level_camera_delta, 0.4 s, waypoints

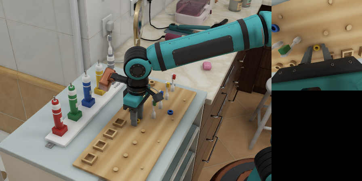R 12 721 847, 0 100 0, -45 0 -89, 32. Camera 735, 1 58 82, 100 -1 0

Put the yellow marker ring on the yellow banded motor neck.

R500500500500500501468
